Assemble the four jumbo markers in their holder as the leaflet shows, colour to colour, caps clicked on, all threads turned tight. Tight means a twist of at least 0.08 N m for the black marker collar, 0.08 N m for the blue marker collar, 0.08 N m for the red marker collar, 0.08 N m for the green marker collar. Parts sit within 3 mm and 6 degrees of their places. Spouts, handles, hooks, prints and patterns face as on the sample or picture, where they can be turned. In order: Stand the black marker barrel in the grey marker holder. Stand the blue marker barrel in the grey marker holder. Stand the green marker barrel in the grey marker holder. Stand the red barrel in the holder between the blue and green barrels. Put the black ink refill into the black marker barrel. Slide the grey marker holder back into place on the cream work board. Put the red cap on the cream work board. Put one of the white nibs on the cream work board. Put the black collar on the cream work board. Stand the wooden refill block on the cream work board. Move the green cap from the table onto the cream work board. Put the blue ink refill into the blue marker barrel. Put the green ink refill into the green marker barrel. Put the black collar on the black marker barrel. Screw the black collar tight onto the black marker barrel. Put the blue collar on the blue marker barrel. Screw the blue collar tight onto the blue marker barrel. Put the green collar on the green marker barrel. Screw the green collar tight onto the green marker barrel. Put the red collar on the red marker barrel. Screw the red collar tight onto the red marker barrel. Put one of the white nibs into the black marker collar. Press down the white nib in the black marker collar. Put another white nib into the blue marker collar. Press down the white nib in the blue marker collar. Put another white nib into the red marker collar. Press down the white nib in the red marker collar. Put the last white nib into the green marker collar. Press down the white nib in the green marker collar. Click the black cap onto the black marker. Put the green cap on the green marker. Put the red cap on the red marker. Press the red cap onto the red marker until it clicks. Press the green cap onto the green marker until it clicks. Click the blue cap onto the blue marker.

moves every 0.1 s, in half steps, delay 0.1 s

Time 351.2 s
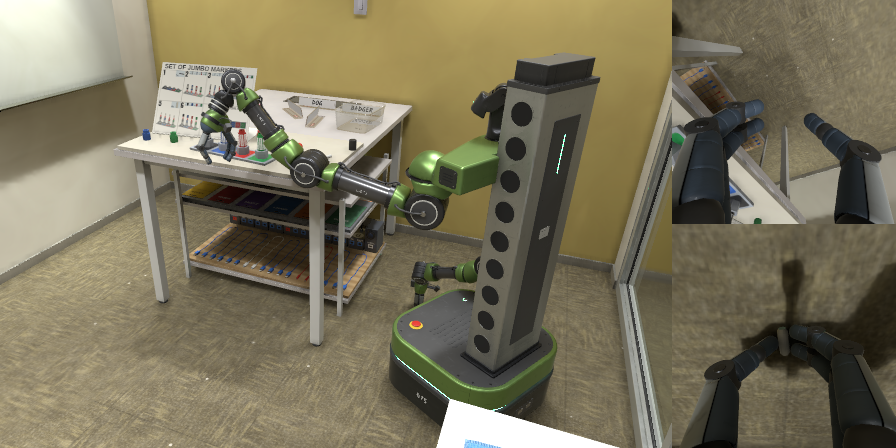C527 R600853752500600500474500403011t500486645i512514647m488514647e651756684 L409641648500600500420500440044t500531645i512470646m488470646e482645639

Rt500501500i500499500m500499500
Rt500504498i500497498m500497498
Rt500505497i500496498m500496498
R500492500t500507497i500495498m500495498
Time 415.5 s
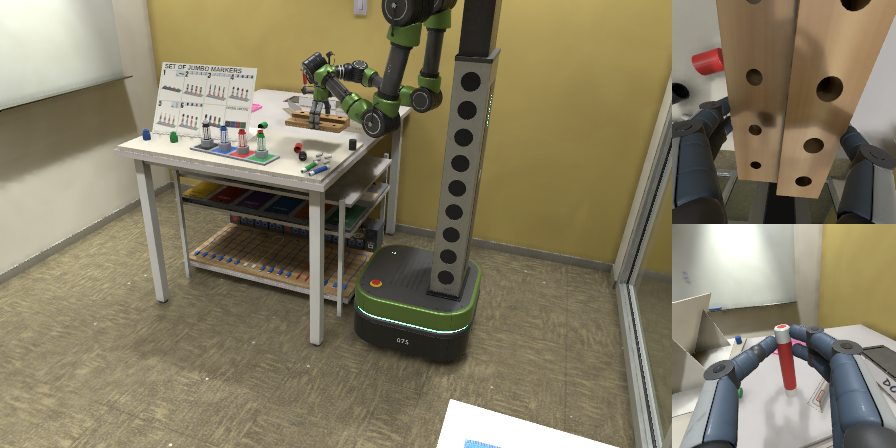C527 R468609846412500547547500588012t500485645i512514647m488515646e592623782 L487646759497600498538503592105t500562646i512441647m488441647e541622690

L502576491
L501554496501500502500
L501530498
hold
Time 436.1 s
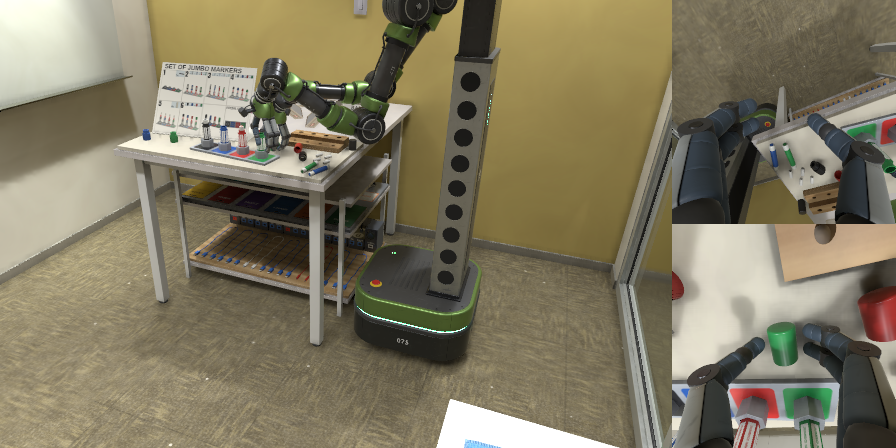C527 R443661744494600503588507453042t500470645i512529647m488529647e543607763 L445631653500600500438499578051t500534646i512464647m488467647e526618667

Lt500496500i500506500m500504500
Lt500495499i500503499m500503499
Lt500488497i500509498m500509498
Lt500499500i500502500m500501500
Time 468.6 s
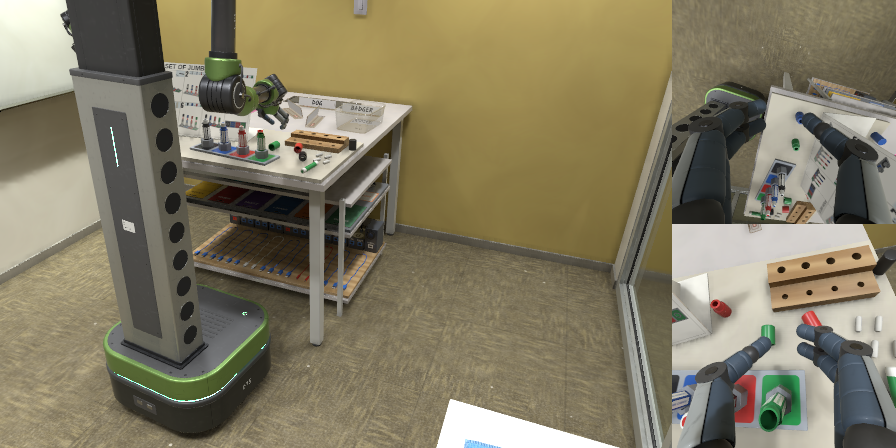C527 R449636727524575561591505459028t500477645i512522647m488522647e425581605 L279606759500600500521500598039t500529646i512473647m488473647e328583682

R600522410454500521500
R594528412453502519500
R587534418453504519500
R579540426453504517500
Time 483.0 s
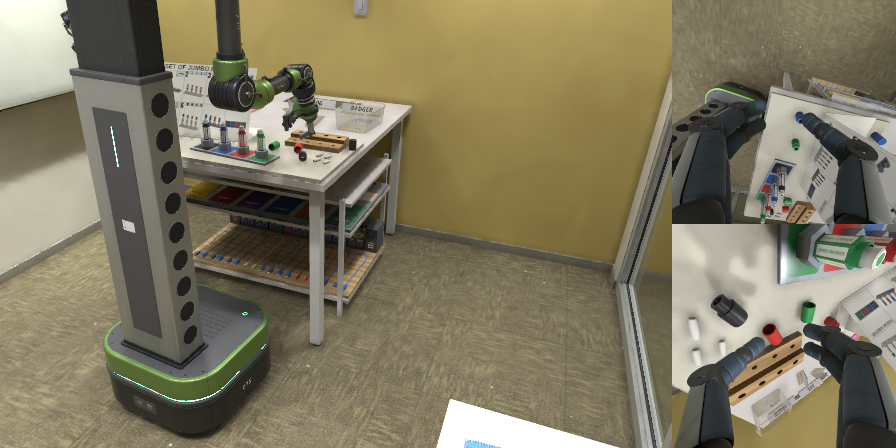C527 R466641718468583545416453527042t500470645i512529647m488529647e429583620 L279606759500600500521500598039t500529646i512473647m488473647e328583682

R530534490451448441500
R519530493452448447500
R509524495459456457500
R502518499468464467500
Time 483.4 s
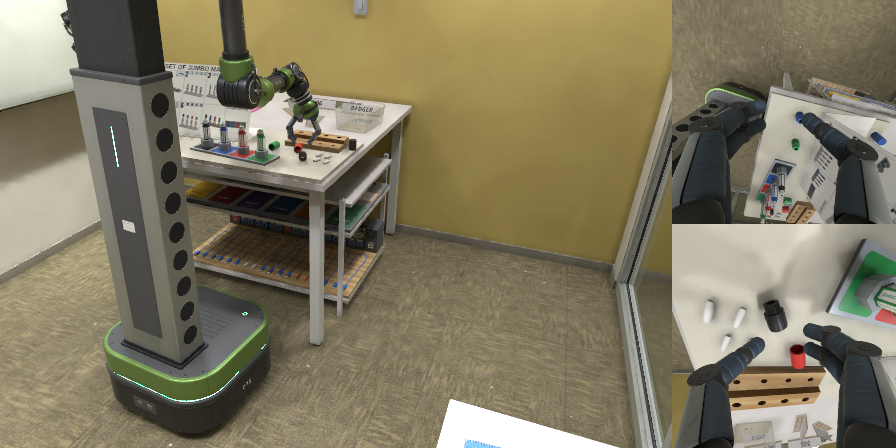C527 R471647715489599512401488508042t500470645i512529647m488529647e432583627 L279606759500600500521500598039t500529646i512473647m488473647e328583682

R499512498480478481500
hold
hold
hold
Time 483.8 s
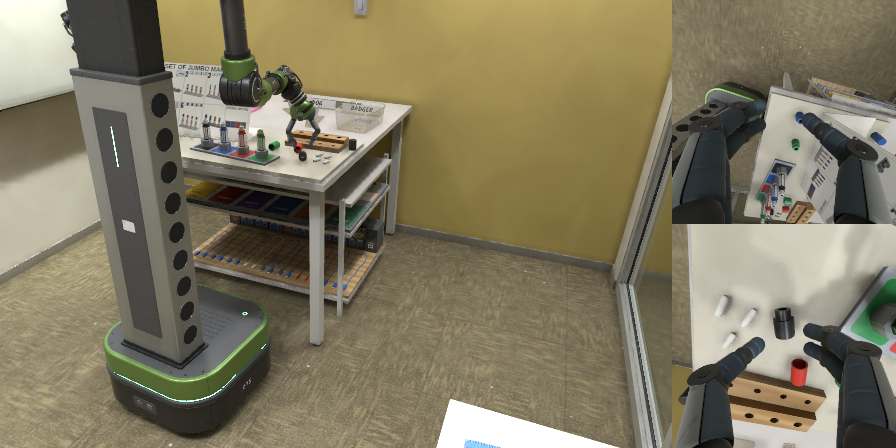C527 R471649715500600499400500496042t500470645i512529647m488529647e433583632 L279606759500600500521500598039t500529646i512473647m488473647e328583682

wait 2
R499514498
R499528496
R499546496
R499554496502500499500
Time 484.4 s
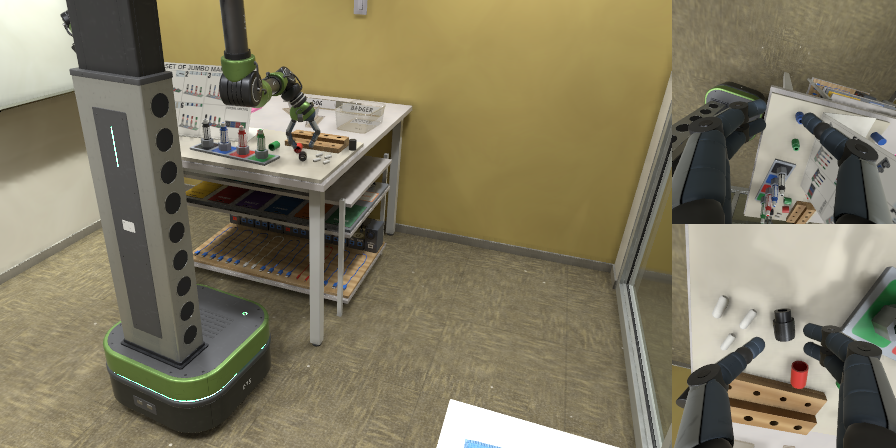C527 R471651715500600499400500496042t500470645i512529647m488529647e433583632 L279606759500600500521500598039t500529646i512473647m488473647e328583682

R499552498
R499540498
R499524498
hold
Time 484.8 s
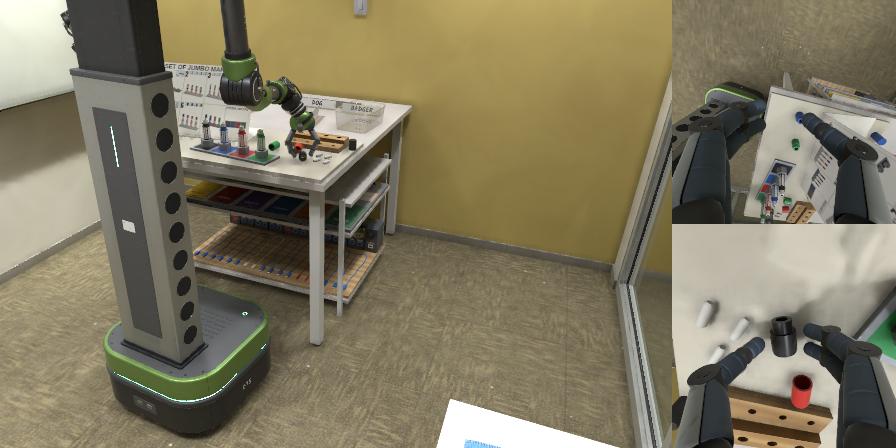C527 R471660715500600500400500496042t500470645i512529647m488529647e434583633 L279606759500600500521500598039t500529646i512473647m488473647e328583682

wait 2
R501500498
hold
Rt500504500i500495500m500495500
hold
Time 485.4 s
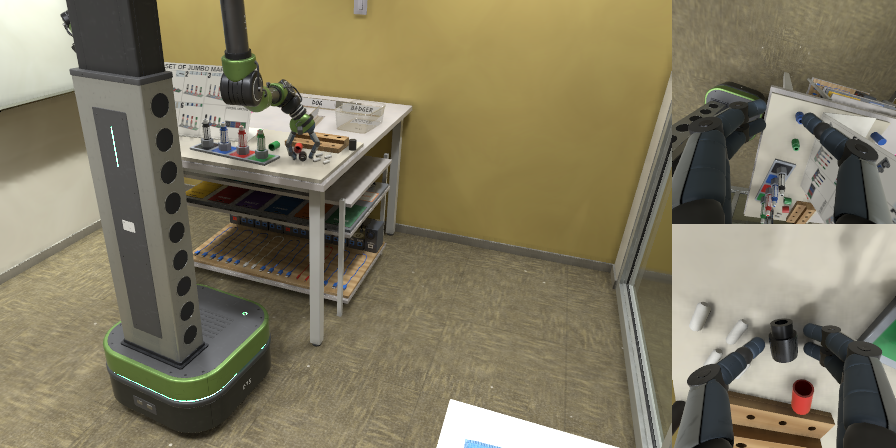C527 R471661715500600500400500496042t500470645i512529647m488529647e434583633 L279606759500600500521500598039t500529646i512473647m488473647e328583682

Rt500504500i500495500m500495500
Rt500504500i500495500m500495500
Rt500504500i500495500m500495500
Rt500504500i500495500m500495500
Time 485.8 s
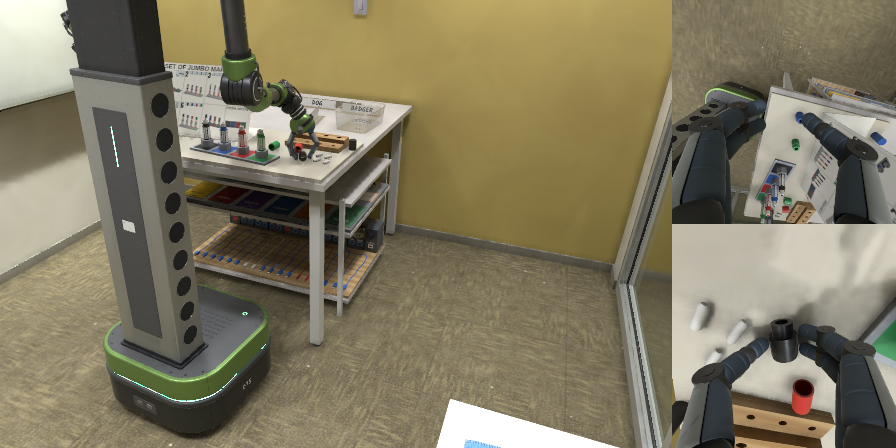C527 R471661715500600500400500496031t500475645i512523647m488523647e434583633 L279606759500600500521500598039t500529646i512473647m488473647e328583682

Rt500504501i500495500m500495500
Rt500499500i500498500m500499500
Rt500503499i500497499m500497499
Rt500508497i500494498m500494498
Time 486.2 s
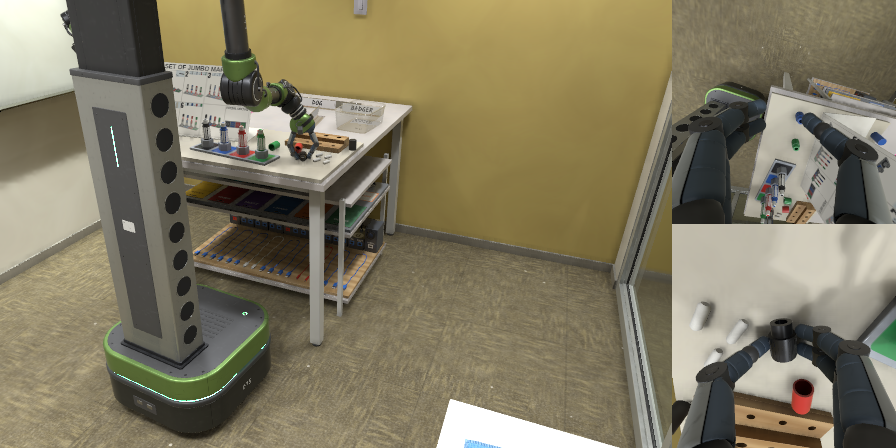C527 R471661715500600500400500496027t500476646i512521647m488521647e434583633 L279606759500600500521500598039t500529646i512473647m488473647e328583682

Rt500512496i500492497m500492497
hold
R500488500500502500500i500491497m500491497
R497470503501504502500
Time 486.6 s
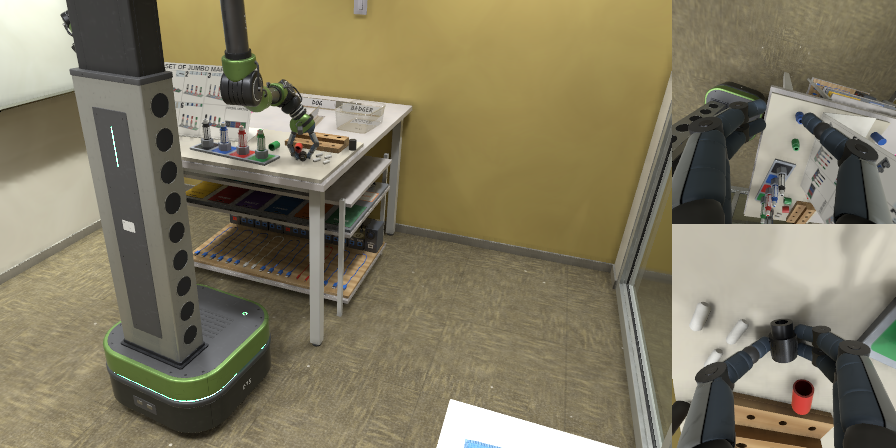C527 R471661715500600500400500496025t500478645i512520647m488520646e434583633 L279606759500600500521500598039t500529646i512473647m488473647e328583682

R488452516506518507500
R472436533516536512500
R451428549527554522500
R427426558536564532500
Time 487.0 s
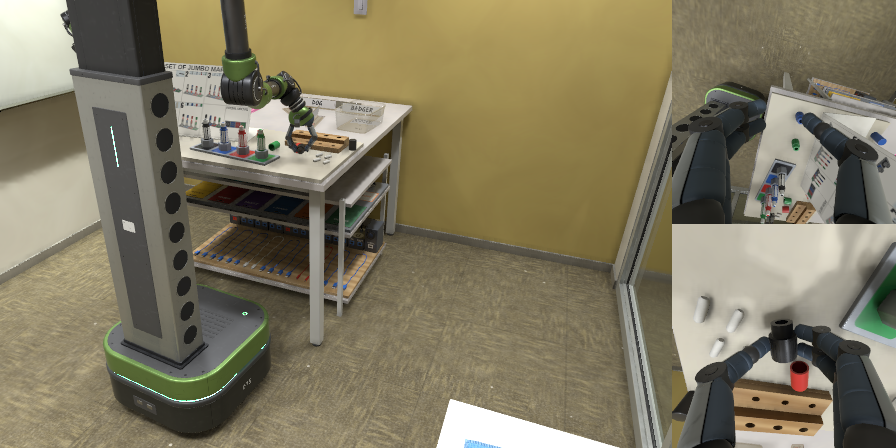C527 R469653719496600505400496508025t500478645i512520647m488520646e434583634 L279606759500600500521500598039t500529646i512473647m488473647e328583682

R408430556545566542500
R395432554550564546500
R387436548552560552500
R382436545553556556500
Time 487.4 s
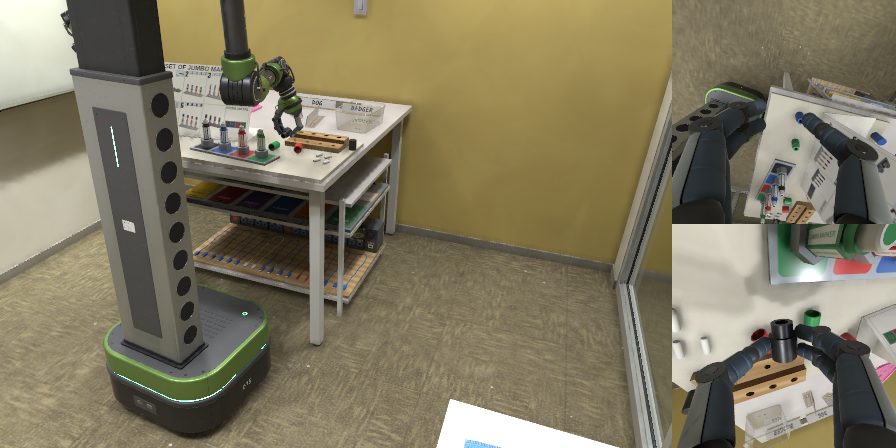C527 R453642729483592534413469538025t500478645i512520647m488520646e433583633 L279606759500600500521500598039t500529646i512473647m488473647e328583682

R380438539552554560500
R380436537552552562500
R381436535552550567500
R382436532551548571500
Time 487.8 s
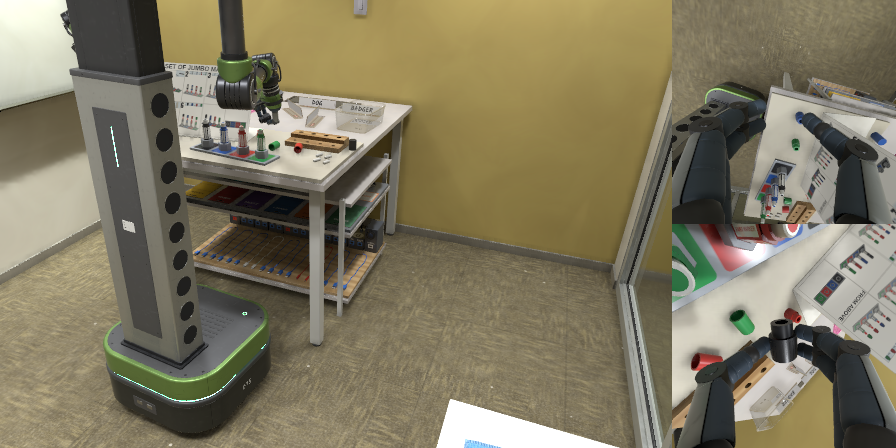C527 R434631738472569566443433546025t500478645i512520646m488520646e431583624 L279606759500600500521500598039t500529646i512473647m488473647e328583682

R388438529547546574500
R393442527544546577500
R403448523541544580500
R410456521539542583500
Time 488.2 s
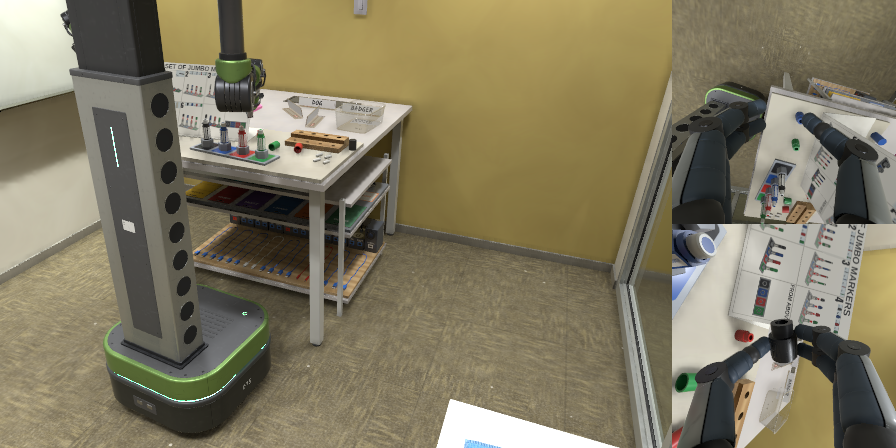C527 R415621744472537589487407534025t500478645i512520646m488520646e432583615 L279606759500600500521500598039t500529646i512473647m488473647e328583682

R417468516536540586500
R423478515536540586500
R428492511534538586500
R433506506534538586500
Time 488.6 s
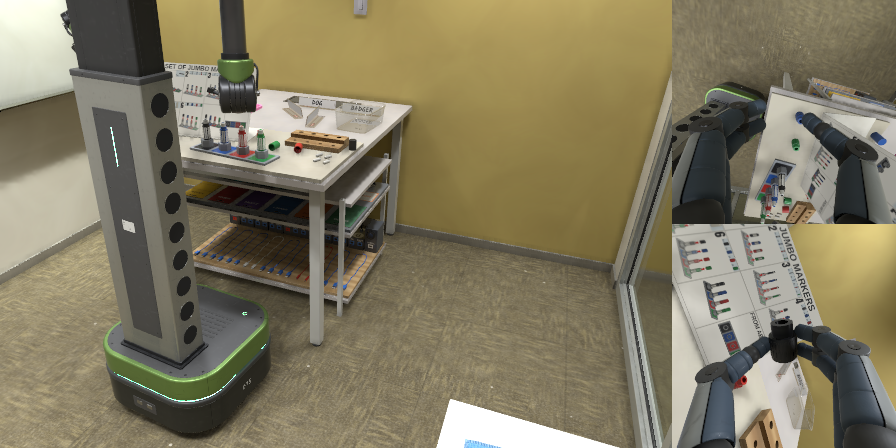C527 R402615748485506599537408511025t500478645i512520646m488520646e434582611 L279606759500600500521500598039t500529646i512473647m488473647e328583682

R434518500535536588500
R433528491535534588500
R431536482532532587500
R426542473528532588500
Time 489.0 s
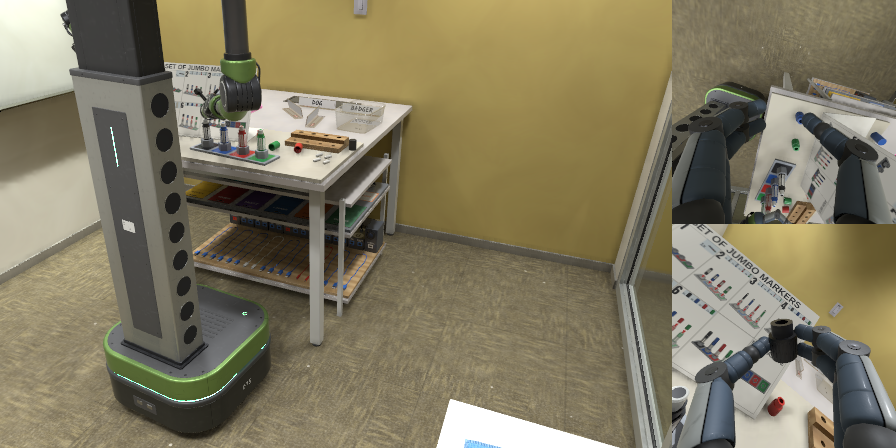C527 R391617749509484598576437483025t500478645i512520646m488520646e435583617 L279606759500600500521500598039t500529646i512473647m488473647e328583682

R429548468518532586500
R437552468505532586500
R453554473493528574500
R468548480487522559500
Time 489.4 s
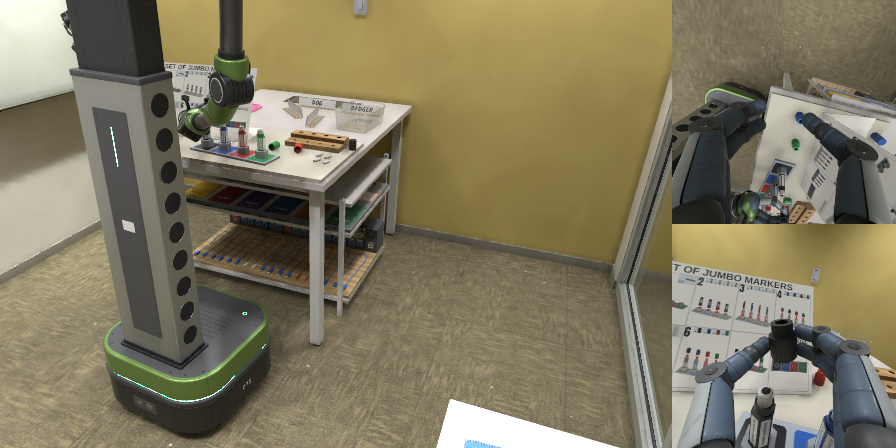C527 R380626745534486593591481463025t500478645i512520646m488520646e427583631 L279606759500600500521500598039t500529646i512473647m488473647e328583682

R482538486488514539500
hold
R499508496496502509500
hold
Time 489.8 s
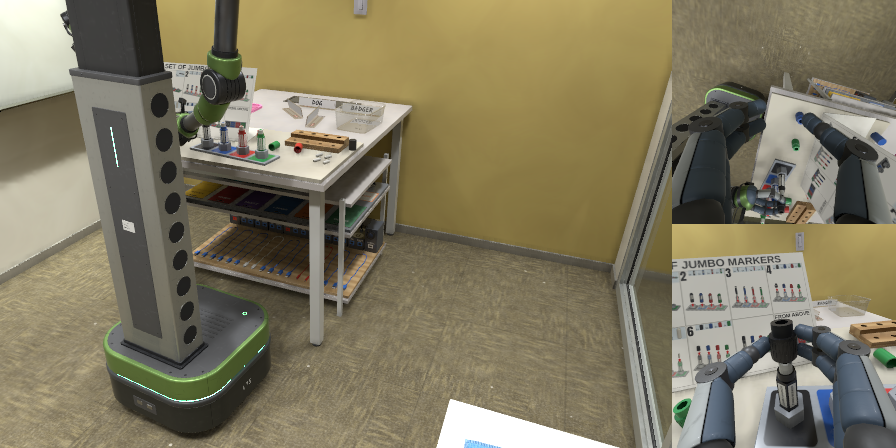C527 R377632743543499590590499457025t500478645i512520646m488520646e420582636 L279606759500600500521500598039t500529646i512473647m488473647e328583682

hold
hold
R500504500501500498500
R502510499505500495500
R502518499
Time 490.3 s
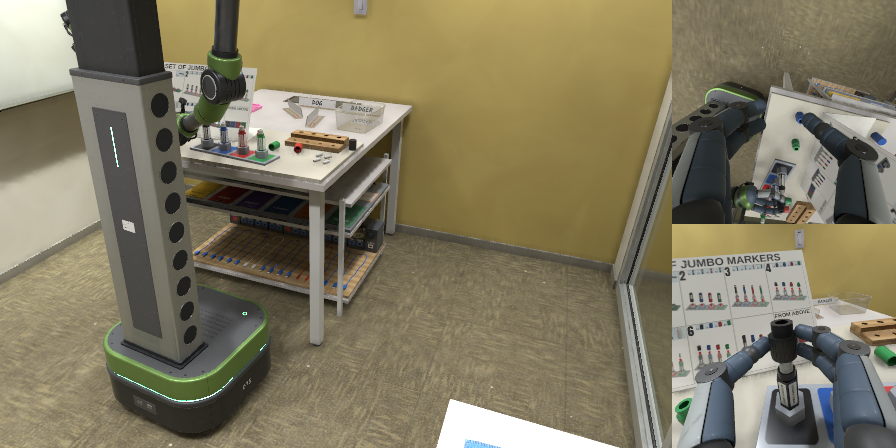C527 R377632743543500590590500457025t500478645i512520646m488520646e420582636 L279606759500600500521500598039t500529646i512473647m488473647e328583682

R502522499
R501524498
R501522498
R501520498
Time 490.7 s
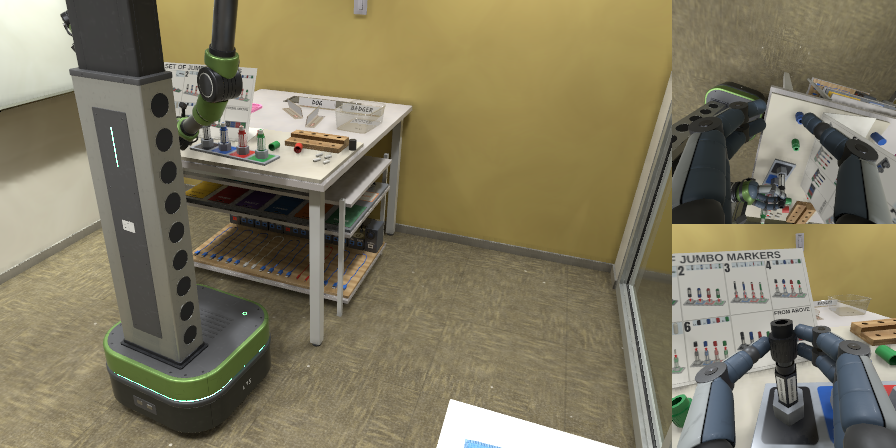C527 R377636743543497590590499457025t500478645i512520646m488520646e417581639 L279606759500600500521500598039t500529646i512473647m488473647e328583682

R501518498
hold
hold
hold
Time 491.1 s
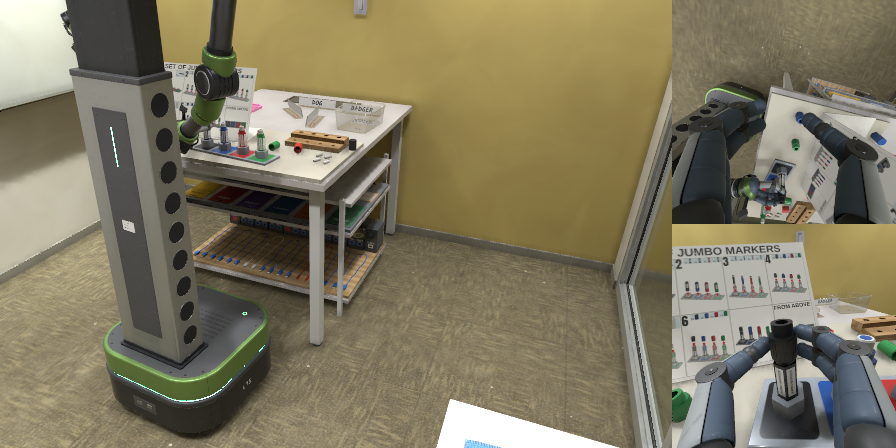C527 R377639743543497590590499457025t500478645i512520646m488520646e414580642 L279606759500600500521500598039t500529646i512473647m488473647e328583682

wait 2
Rt500507498i500493498m500494498
Rt500502499i500498499m500498499
Rt500499500i500501500m500501500
Rt500498500i500502500m500502500
Rt500497500i500503500m500503500
Rt500496500i500504500m500504500
Rt500493500i500507500m500507500
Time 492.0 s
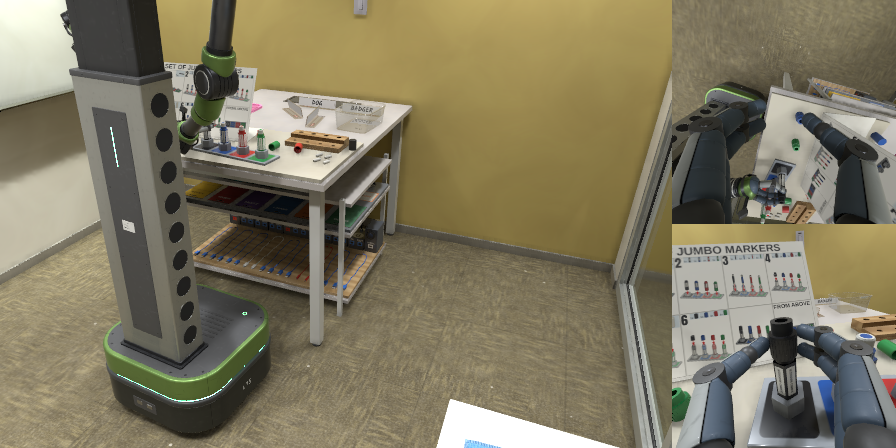C527 R377639743543497590590499457030t500475645i512522647m488522646e414580642 L279606759500600500521500598039t500529646i512473647m488473647e328583682

Rt500496501
hold
hold
hold
hold
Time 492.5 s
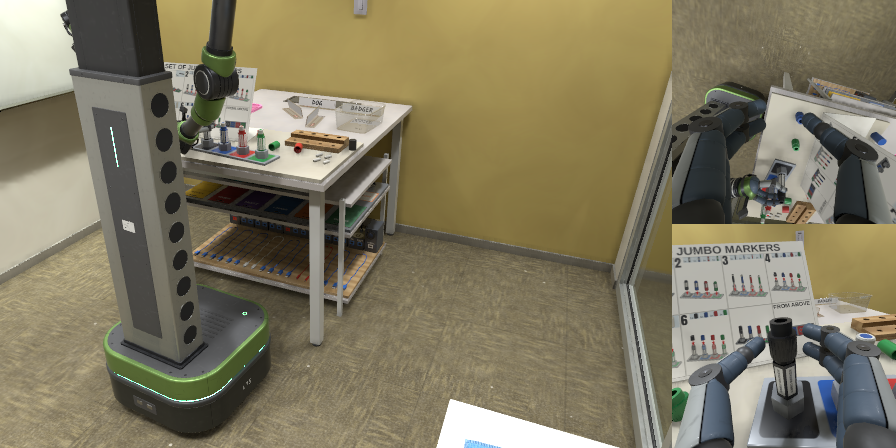C527 R377639743543497590590499457041t500470646i512529647m488529647e414580642 L279606759500600500521500598039t500529646i512473647m488473647e328583682

Rt500499500
hold
R499496498
R499486498
R499472498
R501450498
R501434498
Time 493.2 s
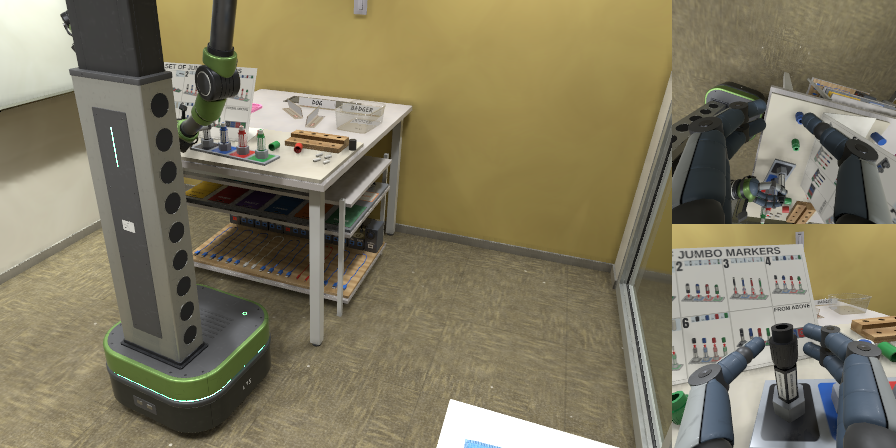C527 R377637743543498590590499457042t500470646i512529647m488529647e415581641 L279606759500600500521500598039t500529646i512473647m488473647e328583682

R501430498
R501438498
R501458498
hold
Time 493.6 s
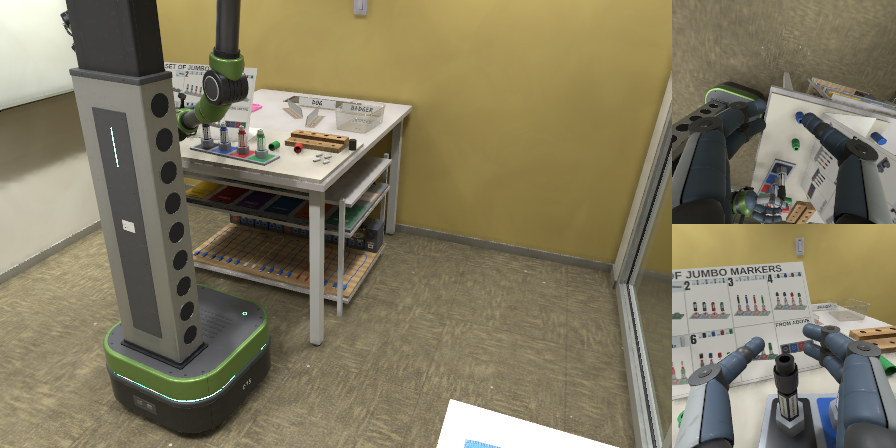C527 R377626743543498590590499457042t500470646i512529647m488529647e422582635 L279606759500600500521500598039t500529646i512473647m488473647e328583682

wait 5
R501498496
hold
hold
hold
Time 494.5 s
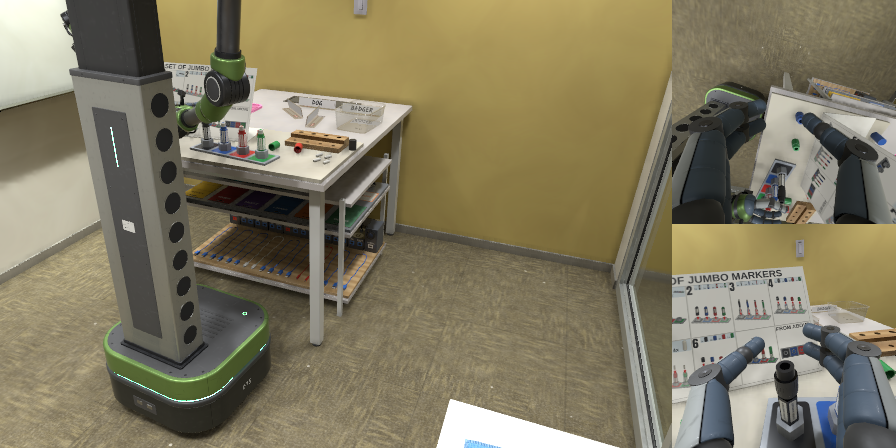C527 R377625743543497590590499457042t500470646i512529647m488529647e423583633 L279606759500600500521500598039t500529646i512473647m488473647e328583682

hold
R501490498e498490501 L501488498e500490500
R501474498e498474501 L501472498e500474500
R501454498e500458500 L501452498e498458501
R501438498e503450497 L501438498e497448503
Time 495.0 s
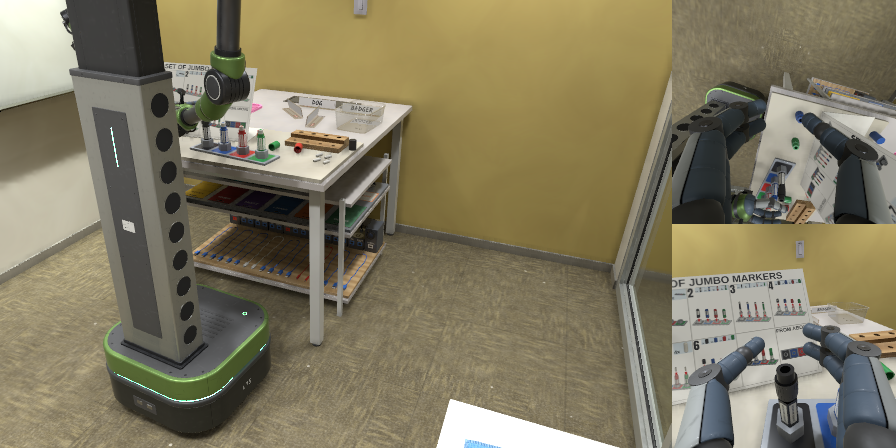C527 R377622743543497590590499457042t500470646i512529647m488529647e423581633 L279604759500600500521500598039t500529646i512473647m488473647e328582682

R501434498e503446497 L501434498e497446503
R501434498e503446497 L501436496e497444503
R501442498e500444500 L501442496e498444501
R499446498e497444503 L499448498e500444500
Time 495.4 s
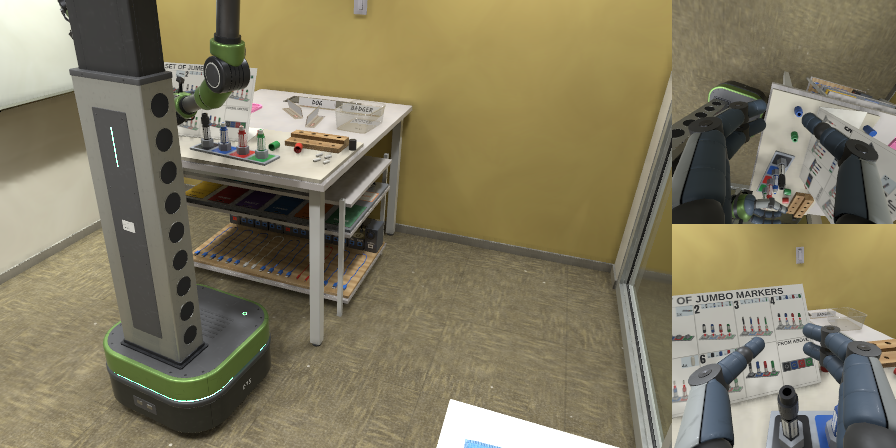C527 R378612743543497590590499457042t500470646i512529647m488529647e424573632 L279593759500600500521500598039t500529646i512473647m488473647e328573682

R499458498e491444507 L499458498e503446497
hold
hold
hold
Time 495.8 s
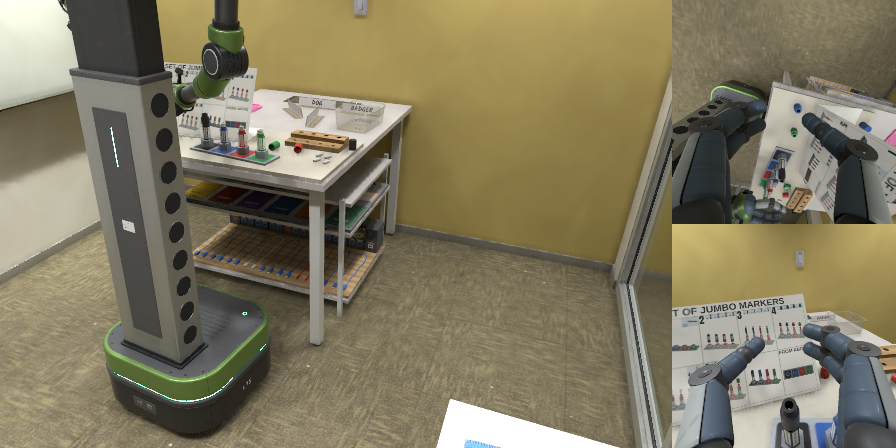C527 R377606743543497590590499457042t500470646i512529647m488529647e423564633 L279588759500600500521500598039t500529646i512473647m488473647e328564682

L501496498
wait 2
R505498495t500501500i500499500m500499500 L503494497
R524502489495500505500t500505500i500495500m500495500 L515484496500506500500t500505500i500494500m500494500
R549508482491500511500 L531472493500512500500
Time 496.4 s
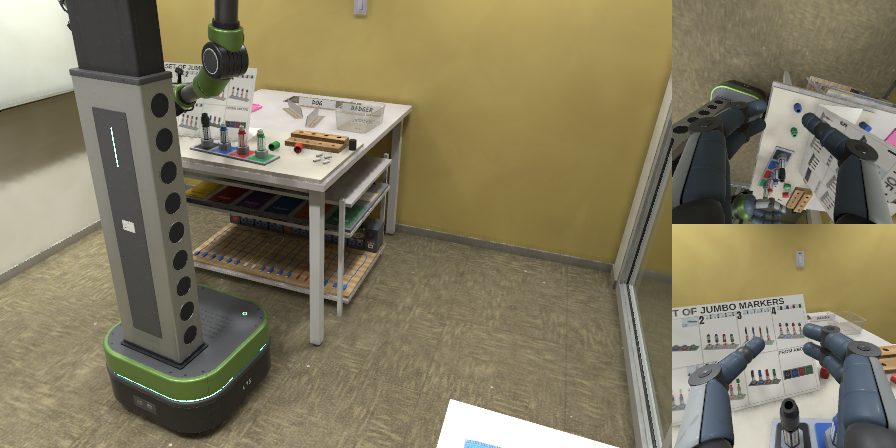C527 R378606743543498590590499457042t500470646i512528647m488528647e423564633 L279587759500600500521500598039t500529646i512472647m488473647e328564682

R583514477486498516500t500505500i500495500m500495500 L563466489500518500500t500505500m500495500
R609518472481498520500t500505500i500495500m500495500 L591470485500520500500
R628520469477498521500t500502500i500499500m500499500 L617480482500522500500
R636520467472500520500t500505498i500496499m500496499 L630490481500522500500
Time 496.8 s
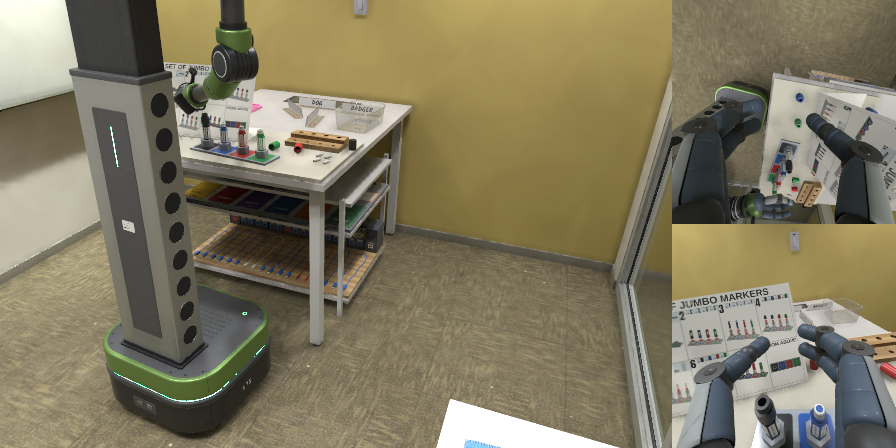C527 R391608740542509590590503457029t500476646i512522647m488522647e432564625 L289583757500600500530500595050t500534646i512467647m488467647e330564680

R638520466468502519500t500502500i500498500m500499500 L636500481500522500500
R632520468465502518500t500506498i500495499m500496499 L632508480501520498500
R603514474473502516500t500501500i500499500m500499500 L603510484501514498500
R571510478480502512500t500505499i500496499m500496499 L569508487501510498500
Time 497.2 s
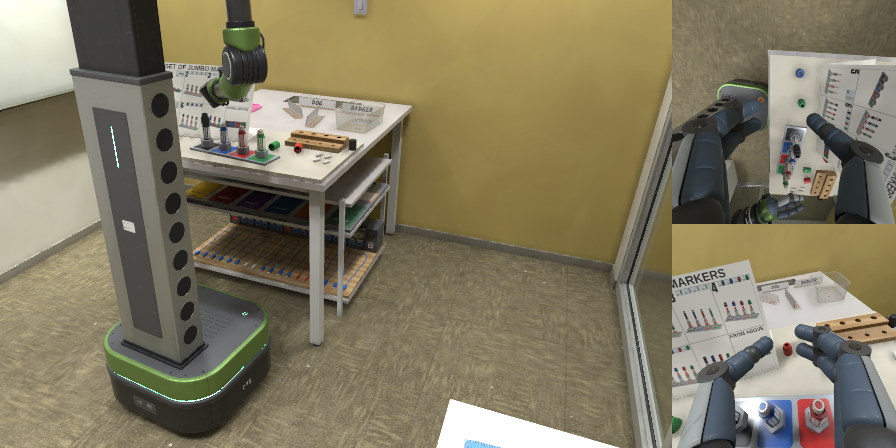C527 R413613734540530586590506456022t500480645i512519646m488520646e440563609 L311583754499600500542500591050t500534646i512467647m488467647e337564670

R546508485488502508500t500498501i500501500m500500501 L543506492
R536506488489502505500 L534506495499504498500
R531502492491502505500i500502501 L532506495500504500500
R531502492491502505500 L532506495500504500500
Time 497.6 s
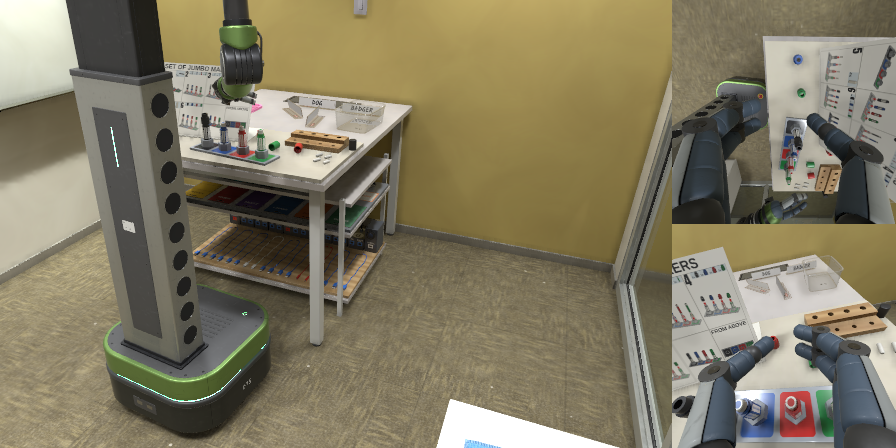C527 R421614732539539583589507455022t500480645i512519646m488520647e439561601 L319584753500600500545500589050t500534646i512467647m488467647e338563664

R534504489489502505500 L534504495500504500500
R536506488489504505500 L533504493500504500500
R553508483484504509500 L552510492500508500500
R582510475473506514500 L582520488500512500500
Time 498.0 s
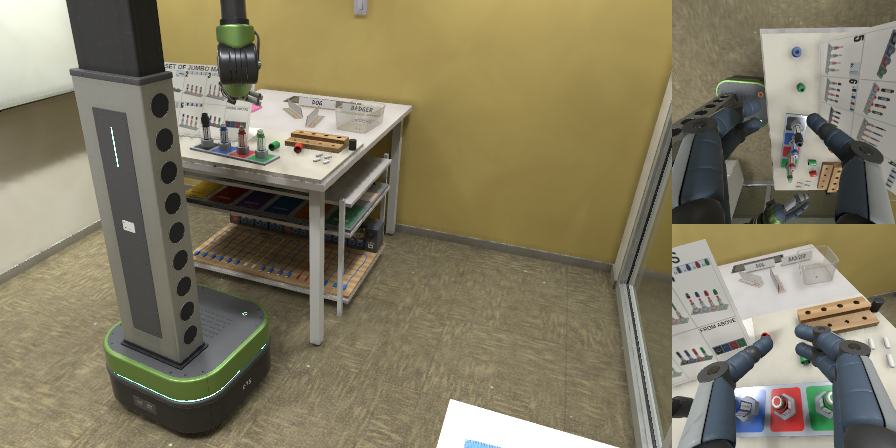C527 R427615730539545580588507454024t500479645i512520647m488520647e438560598 L325585752500600500547500588050t500534646i512467647m488467647e338563661

R609512466464506520500 L610530486500514500500
R622512460459508524500 L626538482499516498500
R627510457459508526500 L628546481501518498500
R631510456459510526500 L628552481501518498500
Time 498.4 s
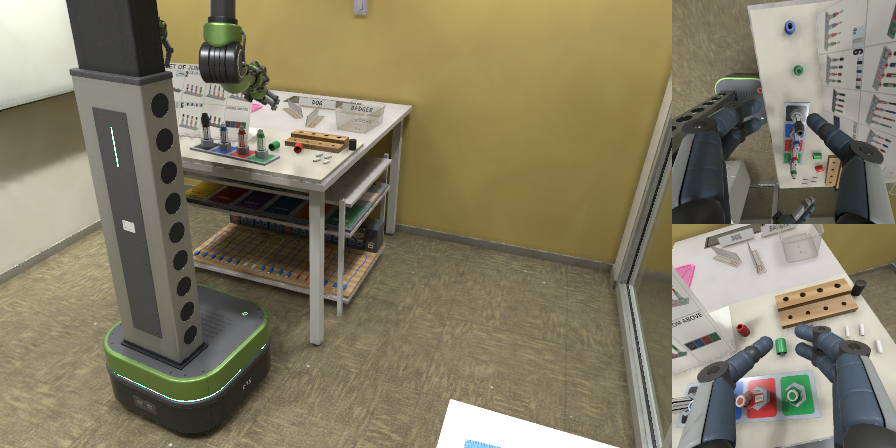C527 R443617724535564569586508449024t500479645i512520647m488520647e429559595 L342590750499600500554501584050t500534646i512467647m488467647e335562655

R635510455459510524500 L624560483501518498500
R636510452459510524500 L620568486501518498500
R638510450461508523500 L612578486499518498500
R637510446460508521500 L605588488500518500500
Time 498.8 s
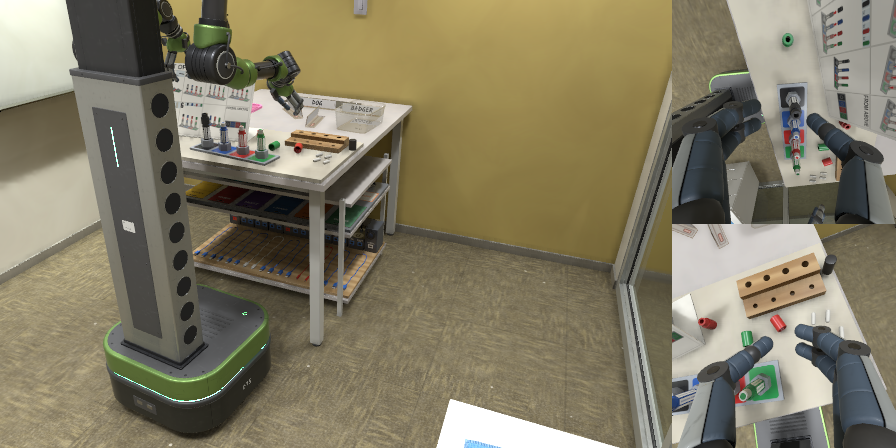C527 R465619717527582551582508444024t500479645i512520647m488520647e420561604 L362600747500600500562500578050t500534646i512467647m488467647e327561652

R637510446462508521500 L588596488500518500500
R637510446462508519500 L570604489501516498500
R637510446462508521500 L547598491501514498500
R634508444462508519500 L528584495501510498500
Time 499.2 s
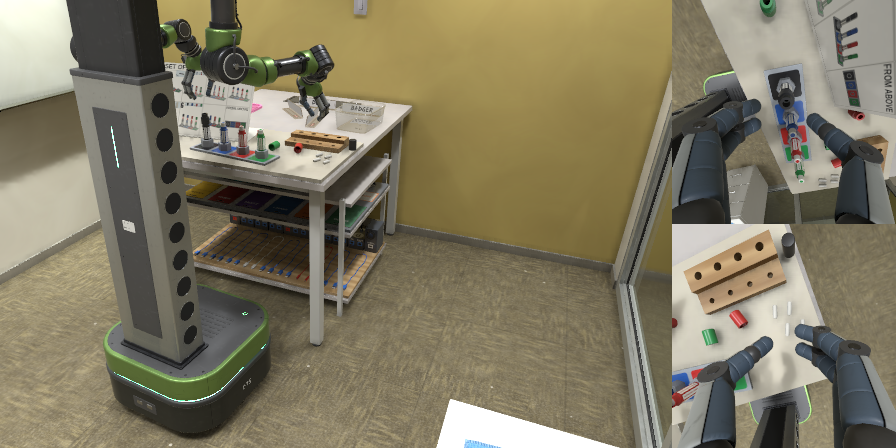C527 R487622707518593532579506439024t500479645i512520647m488520647e425564619 L376616745499600500570501572050t500534646i512467647m488467647e323562656

R633506447462508521500 L512556497
R629506450462508521500 L503530497
R614502456465506518500
R596500463469504517500
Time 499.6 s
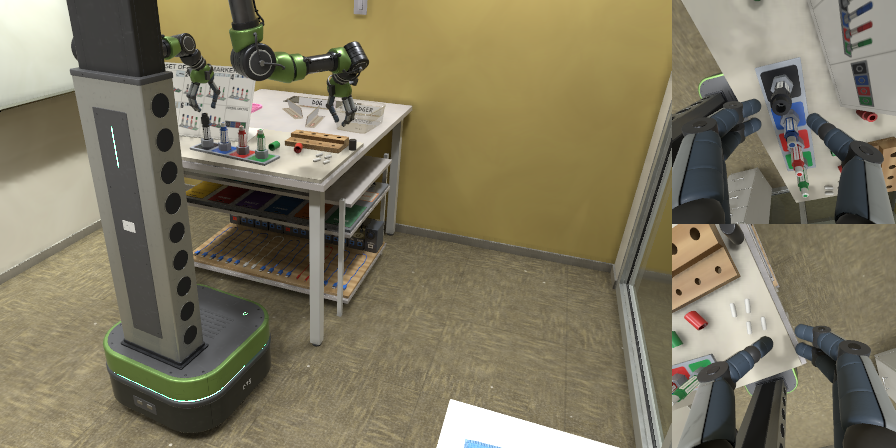C527 R508623698506599512575503434024t500479645i512520647m488520647e442563632 L379625745500600500572500569050t500534646i512467647m488467647e323562658

R565498474478502510500
L498500499
R511498495494500502500
hold
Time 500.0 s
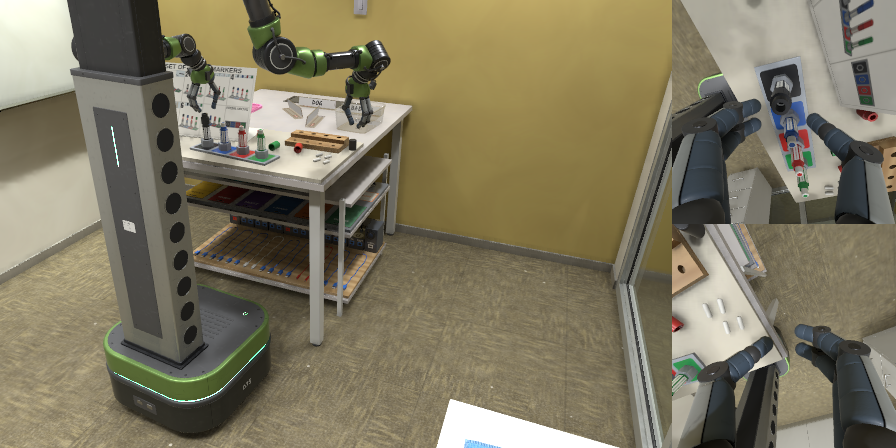C527 R519624693500600500575500433024t500479645i512520647m488520647e456560639 L379626745500600500572500569050t500534646i512467647m488467647e323562658

hold
hold
hold
hold
R498498501
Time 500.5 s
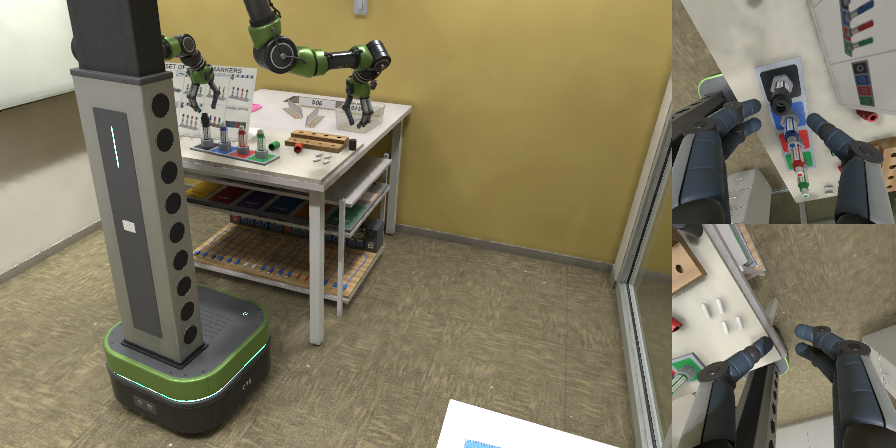C527 R519623693500600499575500433024t500479645i512520647m488520647e457560639 L379626745500600500572500569050t500534646i512467647m488467647e323562658

R496498501 L496498501500502500500
hold
R496498499
L498500499
hold
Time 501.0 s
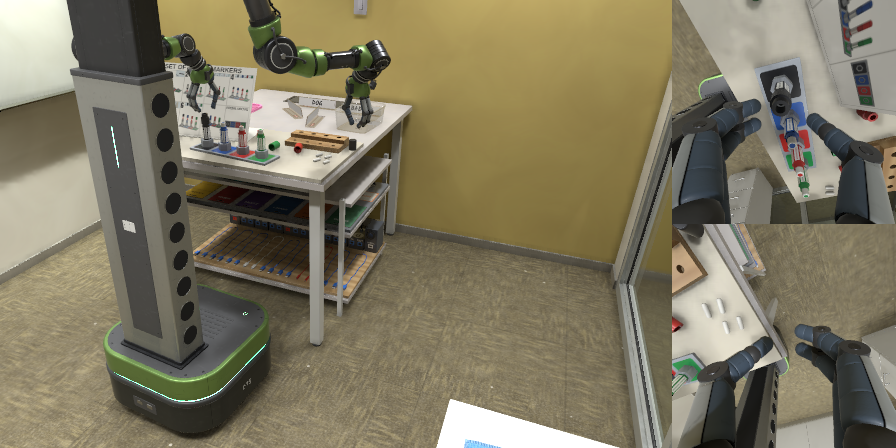C527 R518623694500600499575500433024t500479645i512520647m488520647e457560639 L379625745500600500573500569050t500534646i512467647m488467647e323562658

hold
L498518499t500495500i500505500m500505500
L495534497
L496548499t500495500i500505500m500505500
L498550499t500495500i500506500m500505500
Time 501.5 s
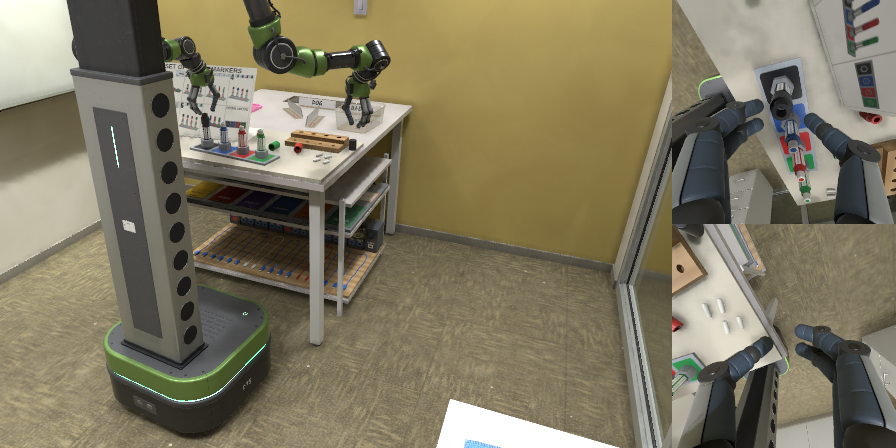C527 R518623693500600500575500433024t500479645i512520647m488520647e457560639 L378629745500600500573500569043t500530646i512470647m488471647e324562658

L498544499t500495500i500506500m500505500
L498532499t500495500i500506500m500505500
L498518499t500495500i500506500m500505500
Lt500495500i500506500m500505500
